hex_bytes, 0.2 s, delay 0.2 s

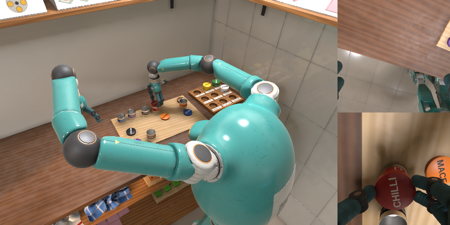R -88 863 1137, 0 100 -1, 60 -1 -80, 45, tips 0 -31 145, 12 30 146, -12 32 146. L -341 626 662, 0 100 0, 68 0 73, 126, tips 0 75 145, 12 -74 147, -12 -74 147. Base. Camera 938, -1 64 77, 100 1 0

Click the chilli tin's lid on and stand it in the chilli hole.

804801868800800800C33800800800800800800800800800800800800800800800000800800800800800800800800800800800800
